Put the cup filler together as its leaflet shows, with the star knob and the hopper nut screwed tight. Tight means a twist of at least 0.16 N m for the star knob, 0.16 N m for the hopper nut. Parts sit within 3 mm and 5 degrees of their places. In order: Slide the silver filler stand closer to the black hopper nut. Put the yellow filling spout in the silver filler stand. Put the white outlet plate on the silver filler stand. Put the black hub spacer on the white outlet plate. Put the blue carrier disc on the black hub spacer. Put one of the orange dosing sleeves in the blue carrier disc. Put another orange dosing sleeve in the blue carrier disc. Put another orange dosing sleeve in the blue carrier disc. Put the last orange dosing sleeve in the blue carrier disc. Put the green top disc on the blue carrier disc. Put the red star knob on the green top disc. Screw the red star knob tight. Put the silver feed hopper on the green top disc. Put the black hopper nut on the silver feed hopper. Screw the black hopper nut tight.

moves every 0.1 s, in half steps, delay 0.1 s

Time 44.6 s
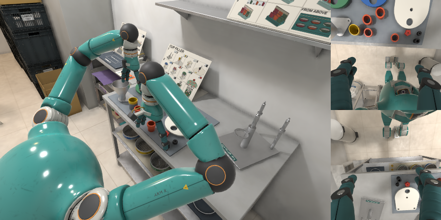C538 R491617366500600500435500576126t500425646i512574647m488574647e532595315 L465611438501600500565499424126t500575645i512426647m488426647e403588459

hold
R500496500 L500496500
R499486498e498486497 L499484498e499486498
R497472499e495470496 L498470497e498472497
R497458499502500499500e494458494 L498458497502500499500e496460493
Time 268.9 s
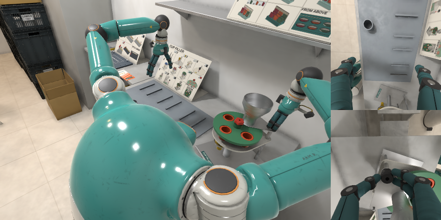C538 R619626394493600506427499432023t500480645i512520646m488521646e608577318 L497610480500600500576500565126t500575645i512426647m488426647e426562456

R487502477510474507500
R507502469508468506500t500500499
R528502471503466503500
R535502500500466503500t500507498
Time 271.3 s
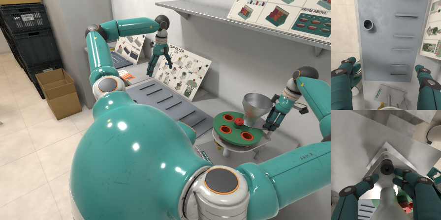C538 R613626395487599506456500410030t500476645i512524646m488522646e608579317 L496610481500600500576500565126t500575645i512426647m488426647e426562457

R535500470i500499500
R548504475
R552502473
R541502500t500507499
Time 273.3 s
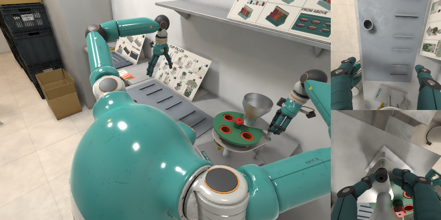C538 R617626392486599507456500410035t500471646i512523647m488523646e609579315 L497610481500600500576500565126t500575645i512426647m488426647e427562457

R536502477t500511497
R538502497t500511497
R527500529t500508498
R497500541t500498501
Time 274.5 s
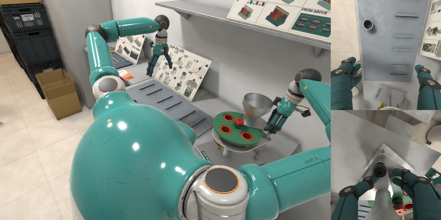C538 R615626392486599507457501410033t500472646i512523647m488522647e609579315 L496610480501600500576500565126t500575645i512426647m488426647e426562457

R552502473t500504499
R543502496t500507499
R529500528t500506499
R497500541t500501500
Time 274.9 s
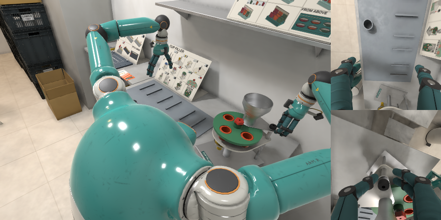C538 R624626391486599507456500410029t500477645i512523647m488523647e608579318 L497610480500600500576500565126t500575645i512426647m488426647e427562457

R469502534
R454500530
R450500525m500493499
R455498501m500494499
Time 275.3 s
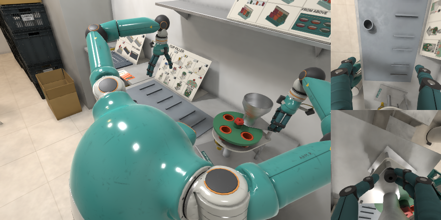C538 R617627397486599506456500410033t500476645i512528648m488524647e607579322 L497610480500600500576500565126t500575645i512426647m488426647e427562457

R468498472m500498500
R501500460i500497499
R532500470m500501500
R546502476
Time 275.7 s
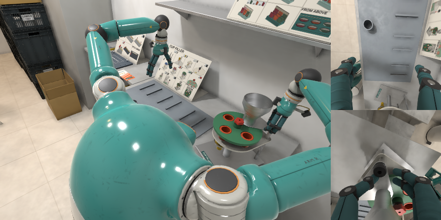C538 R614626392486599507457500410031t500474646i512523647m488522647e609579316 L496610480500600500576500565126t500575645i512426647m488426647e426562457

R553504472
R543502496t500507498
R529498528i500501500
R497500541t500501500
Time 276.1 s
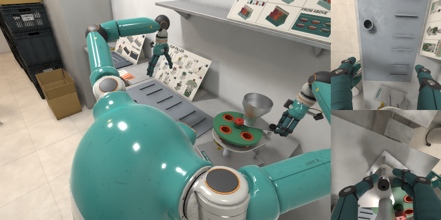C538 R624626392486599507456500410029t500477645i512522646m488523646e608580318 L497610480500600500576500565126t500575645i512426647m488426647e427562457

R469502534
R452500528
R450500525m500493499
R455498501i500497500
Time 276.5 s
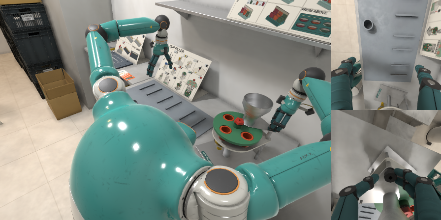C538 R618627396486599506456499410033t500476646i512528647m488525647e607580321 L497610480500600500576500565126t500575645i512426647m488426647e427562457

R468500472i500494499m500498500
R503500462
R534500469i500499500m500501500
R545500475
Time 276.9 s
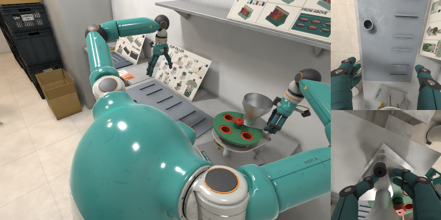C538 R615626392486599507457501410033t500472646i512523646m488522647e609580315 L496610480500600500576500565126t500575645i512426647m488426647e426562457

R551502469
R533502477t500507498
R513500488t500506498
Rt500502500
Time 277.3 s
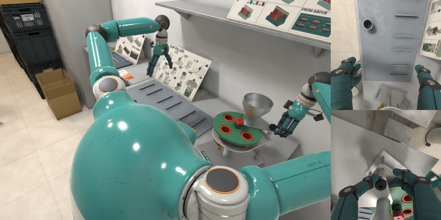C538 R622626387486599507456500410030t500477645i512523647m488523647e610580313 L497610480500600500576500565126t500575645i512426647m488426647e427562457

Rt500499500
hold
Rt500499500
R504500510
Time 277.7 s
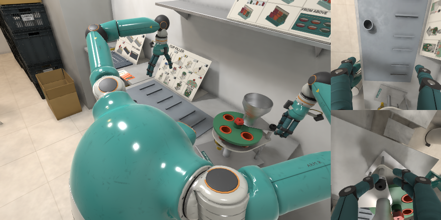C538 R622626388486599506456500410030t500476645i512523647m488523647e610580313 L497610481500600500576500565126t500575645i512426647m488426647e427562457

R514500533
R508500544
R483500538
R461500528m500498500
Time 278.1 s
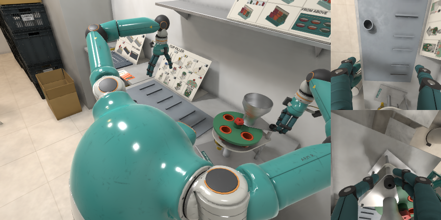C538 R623626394486599506456499410033t500476645i512523647m488529647e607580321 L497610481500600500576500565126t500575645i512426647m488426647e427562457

R450500528m500493499
R454500513m500492499
R459500486m500497499e508492468
R484500463i500494498
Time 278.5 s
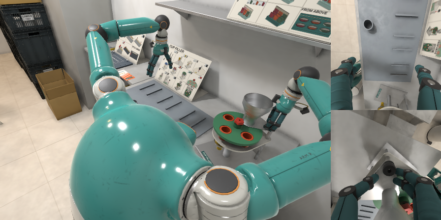C538 R614627397487599506456500410031t500476645i512526647m488522647e607580321 L497610481500600500576500565126t500575645i512426647m488426647e427562457

R518498464i500498499m500501500
R542502472
R552502473
R549504482t500506499
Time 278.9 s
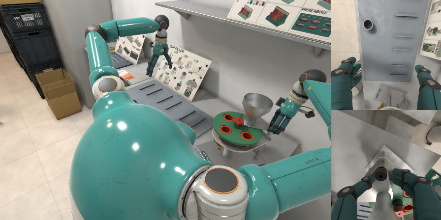C538 R619626390486599507457500410035t500471646i512522646m488523646e609579314 L496610481500600500576500565126t500575645i512426647m488426647e426562457

R538500514t500507499
R513500537t500503499
R480500538t500501500
R459500530t500499500
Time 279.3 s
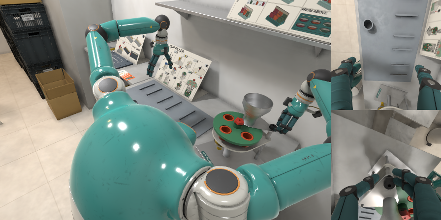C538 R623626394486599506456499410031t500477645i512522646m488528647e607579320 L497610480500600500576500565126t500575645i512426647m488426647e427562457

R448500529m500495499
R454500513m500493499
R459500486m500497499
R483500464i500494499m500499500
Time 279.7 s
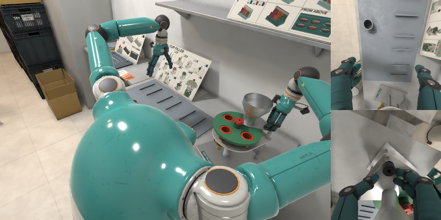C538 R614627397487599506456500410031t500476645i512525647m488523646e607579321 L497610480500600500576500565126t500575645i512426647m488426647e427562457

R517500465i500498500
R541500473
R552502473i500501501
R552502482t500506499i500501500
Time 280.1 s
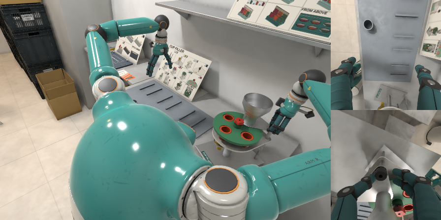C538 R618626391486599507457500410035t500470646i512522646m488523646e609579315 L496610481501600500576500565126t500575645i512426647m488426647e426562456

R539500513t500507499
R513498537t500503500
R480500540
R459502530t500499500
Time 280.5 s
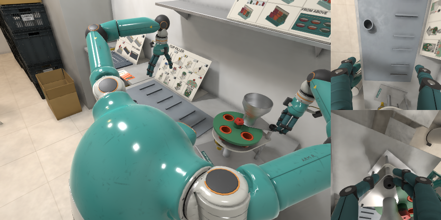C538 R624626393486599506456499410031t500477646i512523646m488526647e608580319 L497610480500600500576500565126t500575645i512426647m488426647e427562457

R450502528
R454500513i500499500m500493499
R459498486m500497500
R486500464i500494500m500499500
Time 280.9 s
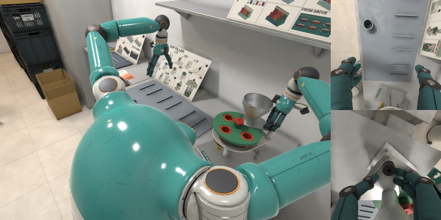C538 R613627396487599506456500410031t500476646i512525647m488522647e608579319 L496610481500600500576500565126t500575645i512426647m488426647e427562457

R520500465i500498500m500501500
R541500473
R549500473
R543502473t500506499
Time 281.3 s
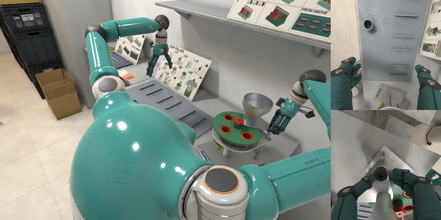C538 R618626391486599507457500410035t500470647i512522647m488523647e609579315 L496610481500600500576500565126t500575645i512426647m488426647e426562456

R523502481t500507499
Rt500503499
R499500501
Rt500499500
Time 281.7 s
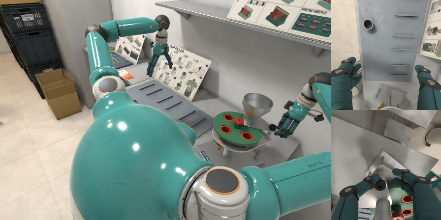C538 R622627387486599507456500410029t500477645i512522647m488523647e610580313 L497610480500600500576500565126t500575645i512426647m488426647e427562457

hold
R501500501
R511500520
R516500540
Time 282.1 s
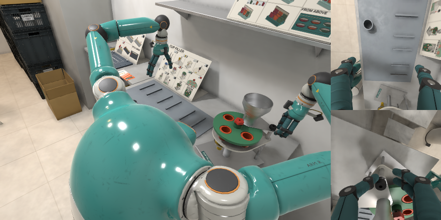C538 R623627388486599507456500410030t500476645i512522647m488523647e609580313 L497610480500600500576500565126t500575645i512426647m488426647e427562457

R496500542
R469500532
R452500528m500496499
R451500524m500492499
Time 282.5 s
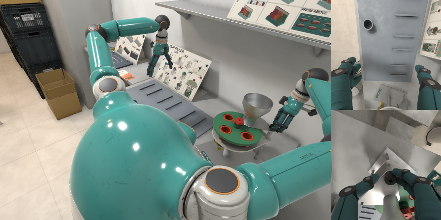C538 R619627396487599506456499410033t500476645i512526647m488527647e607580321 L497610480500600500576500565126t500575645i512426647m488426647e427562457

R456498500
R468500472i500494499m500498500
R501500460
R532500467i500499500m500501500
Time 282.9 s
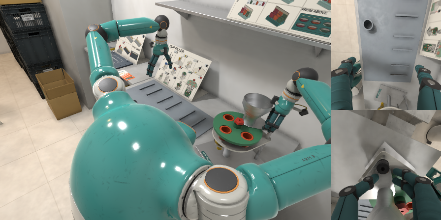C538 R613627394487599506456500410030t500476645i512523647m488522647e608579318 L496610481500600500576500565126t500575645i512426647m488426647e426562457

R548500475
R553502475t500505499
R544502497
R529500528t500505499
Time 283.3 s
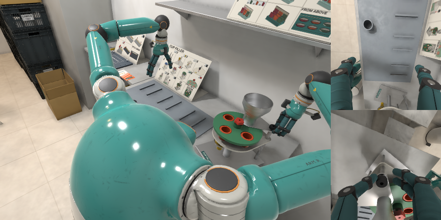C538 R622627389486599507456500410032t500474646i512523647m488523647e609580314 L497610481500600500576500565126t500575645i512426647m488426647e426562457

R497500541t500501500
R466500534
R451500529
R451500524m500493499
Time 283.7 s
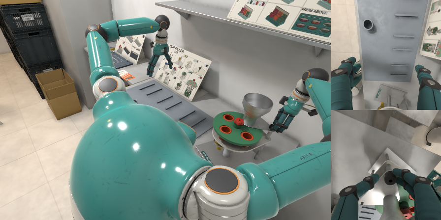C538 R620627396486599506456499410033t500476646i512523647m488528648e607580321 L497610480500600500576500565126t500575645i512426647m488426647e427562457

R455500501m500494499
R466500472m500498500
R500500462i500497499
R532500470m500501500
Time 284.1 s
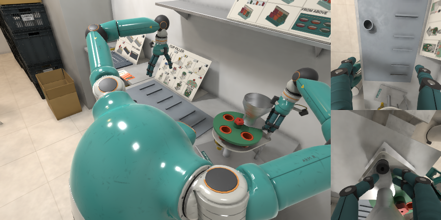C538 R613627393487599507456500410029t500476646i512523647m488522647e609580316 L496610481500600500576500565126t500575645i512426647m488426647e426562457

R546500476
R555502474
R547502495t500506498
R530500527t500505499
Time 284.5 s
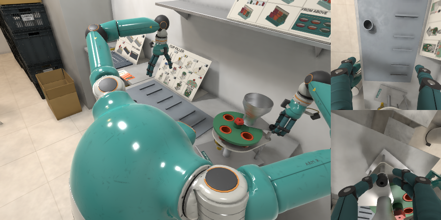C538 R623627390486599507456500410031t500475646i512522646m488523647e609580315 L497610480500600500576500565126t500575645i512426647m488426647e427562457

R497500541t500501500
R466500534
R451500529t500499500
R452500525m500492499
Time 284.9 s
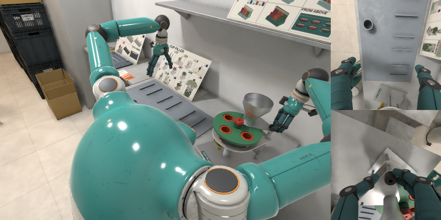C538 R620627396486599506456499410032t500476646i512523646m488528648e607580321 L497610480500600500576500565126t500575645i512426647m488426647e427562457

R474500505i500499500m500494499
R503500483i500495499m500498499e506494475
R518500475i500494499
Rm500501500
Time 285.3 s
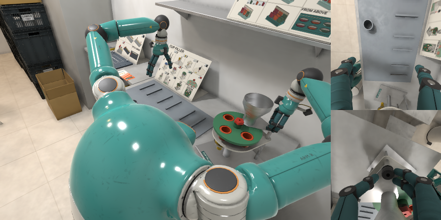C538 R618627394487599506456500410030t500476645i512524647m488522646e608579318 L496610481500600500576500565126t500575645i512426647m488426647e426562457

Ri500499500
hold
hold
hold
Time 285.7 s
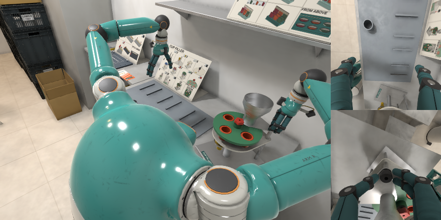C538 R619627394486599507456500410030t500476645i512522646m488523646e608579318 L496610481500600500576500565126t500575645i512426647m488426647e427562457

hold
hold
R500500503500470500500
R500500503500440500500
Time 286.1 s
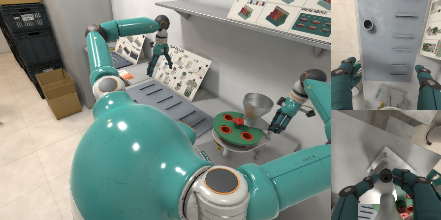C538 R619627394486599506458500409030t500476645i512522646m488523646e608579318 L497610480500600500576500565126t500575645i512426647m488426647e427562457

R500500503500426500500
R499500501500430500500
R500498500500458500500
R500498500500486500500
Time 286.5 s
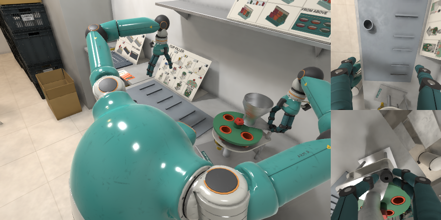C538 R618627394485599499509500400030t500476645i512522646m488523646e606580324 L497610481500600500576500565126t500575645i512426647m488426647e427562457

hold
hold
Rt500508500i500492500m500492500
Rt500504500i500498500m500498500
Rt500514495i500490497m500490497
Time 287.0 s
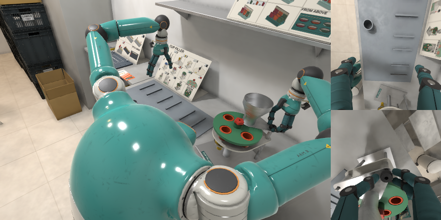C538 R619627394485599498509500400022t500480646i512519647m488519647e606580324 L497610480500600500576500565126t500575645i512426647m488426647e427562457

Rt500500499i500500499m500495500
Rt500499500
Rt500511497i500492498m500494499
Rt500524489i500482493m500485493
Rt500527487i500480493m500483492
Rt500523489i500483494m500485493
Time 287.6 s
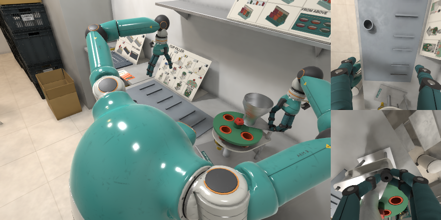C538 R618627394485599498509500400017t500483644i512517646m488516646e606580324 L497610481500600500576500565126t500575645i512426647m488426647e427562457

R501500499500512500500t500526487i500479492m500482492
R501500499500532500500t500529485i500477490m500479490
R501500499500546500500t500532483i500475489m500477489
R503500497500550500500
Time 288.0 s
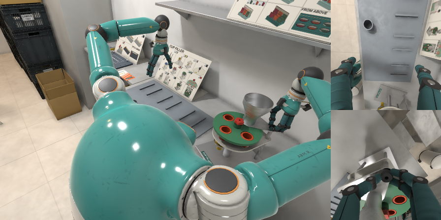C538 R618627394485599501490500401017t500483644i512517646m488515646e607580322 L497610481500600500576500565126t500575645i512426647m488426647e426562457

R503500497500552500500
R502500496500552500500
R502500496500552500500
R502500496500554500500
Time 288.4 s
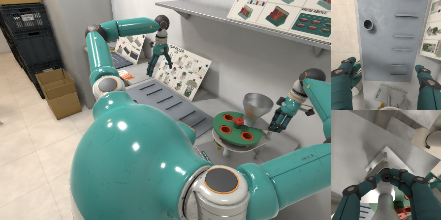C538 R618627394486599506459500409017t500483645i512517646m488516646e608580319 L497610481500600500576500565126t500575645i512426647m488426647e426562457

R502500496500554500500
R502500496500554500500
R499500499500540500500t500531482i500479491m500474488
R497500500500520500500
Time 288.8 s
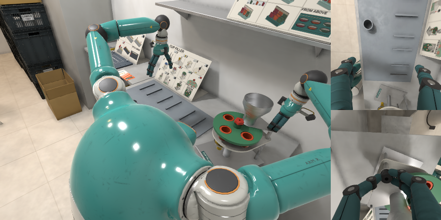C538 R619627393490599511426500432015t500483645i512513645m488518646e609579314 L497610480500600500576500565126t500575645i512426647m488426647e427562457

hold
hold
Rt500524488i500486494m500479491
R499500501500498500500t500509497i500495499m500492498
R499500501500496500500t500499500i500501500m500501500
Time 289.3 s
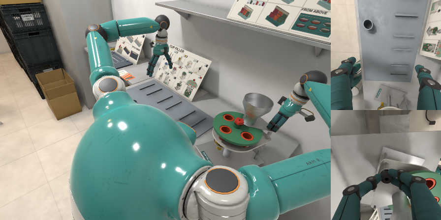C538 R619627393490599511425500434015t500483645i512513645m488518646e609579314 L497610480500600500576500565126t500575645i512426647m488426647e427562457

Rt500498500i500502500m500502500
Rt500497500i500503500m500503500
Rt500497500i500504500m500503500
Rt500491500i500512501m500508500
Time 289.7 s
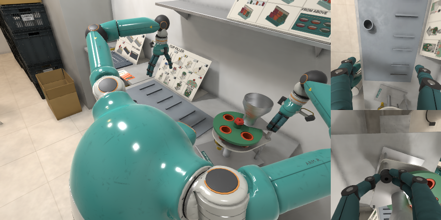C538 R619627393490599511426500433023t500479645i512516645m488521647e609579314 L497610480500600500576500565126t500575645i512426647m488426647e427562457

R500500500i500514501m500506500
Ri500511501m500505500
Ri500504500
Rt500508500i500491500m500492500
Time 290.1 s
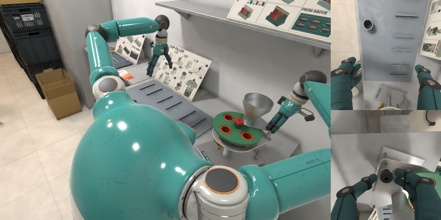C538 R619627393490599511426500433040t500471645i512529646m488527647e609579314 L497610480500600500576500565126t500575645i512426647m488426647e427562457

Rt500511500i500488500m500488500
Rt500511500i500489500m500488500
Rt500511500i500489500m500489500
Rt500506498i500496499m500495498
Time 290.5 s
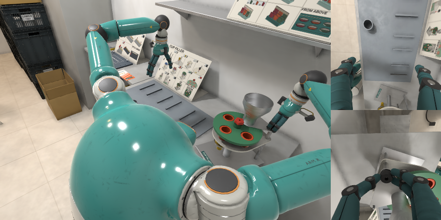C538 R619627393490599511426500433021t500481645i512518646m488519647e609579314 L497610480500600500576500565126t500575645i512426647m488426647e427562457

Rt500516492i500490495m500487494
Rt500522488i500485492m500482491
Ri500486493
Rt500523489i500484494m500480492
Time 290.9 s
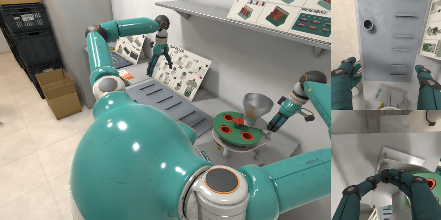C538 R619627394490599511426500433016t500483644i512515645m488517646e609579314 L497610481500600500576500565126t500575645i512426647m488426647e427562457

hold
Rt500524488i500483493m500479491
hold
Rt500522489i500484494m500480492
R499498499500510500500
R500498497500532500500
R500498497500550500500t500524488i500484493m500479491
R497498497500556500500t500527486i500481492m500477490
